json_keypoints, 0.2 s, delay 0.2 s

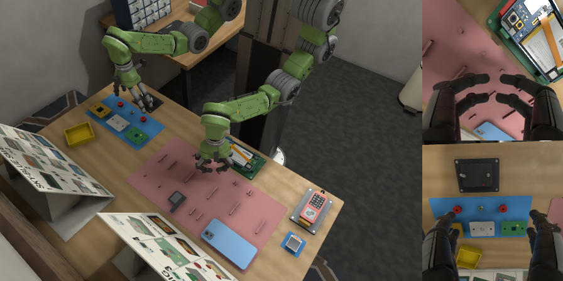R 425 -285 106, 0 0 -100, 0 100 0, 126, tips 18 -74 147, 18 74 147, -18 74 147, -18 -74 147. L 453 127 52, 1 0 -100, -69 72 -1, 15, tips 18 18 130, 18 -13 129, -18 -13 129, -18 13 130. Base. Camera 894 444 889, -50 -37 -79, -61 79 1
{"right": {"points": [425.6, -284.8, 226.1, 425.3, -357.8, 106.0, 425.3, -211.7, 106.1], "thumb": [18.4, -73.8, 146.7], "index": [18.4, 73.7, 146.7], "middle": [-18.4, 73.7, 146.7], "ring": [-18.4, -73.7, 146.7]}, "left": {"points": [451.7, 127.4, 171.7, 441.1, 139.8, 51.6, 465.1, 114.7, 51.9], "thumb": [18.3, 18.3, 130.1], "index": [18.4, -12.5, 129.5], "middle": [-18.4, -13.3, 129.4], "ring": [-18.4, 13.1, 129.5]}, "base": [0.0, 0.0, 0.000]}

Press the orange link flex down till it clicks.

{"right": {"points": [425.5, -284.6, 226.2, 425.2, -357.7, 106.2, 425.2, -211.6, 106.2], "index": [18.4, 73.6, 146.7], "middle": [-18.4, 73.6, 146.7]}, "left": {"points": [359.1, 149.9, 169.7, 345.4, 154.6, 49.7, 373.1, 144.6, 49.8], "thumb": [18.4, 13.5, 128.3], "index": [18.4, -9.9, 128.1], "middle": [-18.4, -9.5, 128.0], "ring": [-18.4, 9.3, 128.1]}, "base": [-0.1, 0.0, 0.000]}
